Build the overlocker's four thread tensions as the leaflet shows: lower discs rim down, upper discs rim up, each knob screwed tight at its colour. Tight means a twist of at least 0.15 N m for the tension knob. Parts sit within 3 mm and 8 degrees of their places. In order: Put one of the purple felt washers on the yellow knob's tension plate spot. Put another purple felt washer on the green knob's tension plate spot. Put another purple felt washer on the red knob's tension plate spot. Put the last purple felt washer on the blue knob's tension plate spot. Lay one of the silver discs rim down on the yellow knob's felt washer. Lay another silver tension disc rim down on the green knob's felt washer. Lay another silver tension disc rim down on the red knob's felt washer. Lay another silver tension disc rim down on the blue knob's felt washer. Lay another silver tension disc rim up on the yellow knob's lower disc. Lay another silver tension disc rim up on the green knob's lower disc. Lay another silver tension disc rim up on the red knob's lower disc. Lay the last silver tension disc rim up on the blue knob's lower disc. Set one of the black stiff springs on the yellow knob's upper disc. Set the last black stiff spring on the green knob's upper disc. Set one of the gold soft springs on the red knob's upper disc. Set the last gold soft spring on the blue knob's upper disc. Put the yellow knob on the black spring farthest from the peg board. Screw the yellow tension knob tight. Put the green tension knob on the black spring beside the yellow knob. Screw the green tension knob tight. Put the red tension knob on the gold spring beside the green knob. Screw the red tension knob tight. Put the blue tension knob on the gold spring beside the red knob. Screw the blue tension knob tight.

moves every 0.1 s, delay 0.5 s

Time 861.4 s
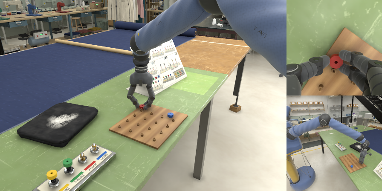C526 R495633511500600500600500497017t500480676i515519678m485520678e550500414

R481476458500485500500
R479489453499484500500
R477497450499483499500
R477499450499483499500e494489491
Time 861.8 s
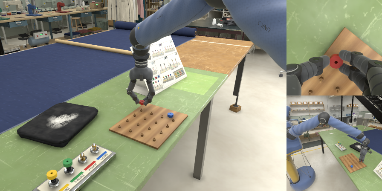C526 R495624510500600500600500505017t500480676i515519678m485520678e551494412

R476498449499482500500e503494497
R478498450499482500500e509501503
R478498450499482500500e509505506
R477499449499482500500e505506506
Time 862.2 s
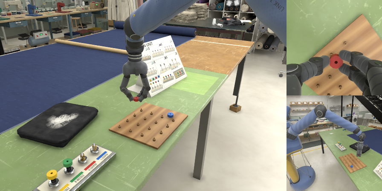C526 R487614494499600501596500527017t500480676i515519678m485520678e552479404

R476498450500482500500e501506504
R476498450500482500500e499507504
R477498449499482500500e495506503
R477498450499482500500e492507502
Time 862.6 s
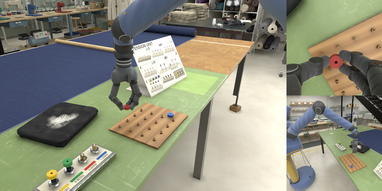C526 R478615473500600501586500551017t500480676i515519678m485520678e553473401

R477499449499482500500e490507501
R478499450499483500500e489509502
R477498451499484500500e487508502
R478500451499484500500e483506498
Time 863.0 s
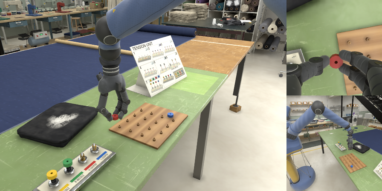C526 R468615452500600501569499572017t500480676i515519678m485520678e556474402

R480501456499485500500e484509500
R483501463499485500500e486510502
R488503473499486500500e487507500
R492504481500488501500
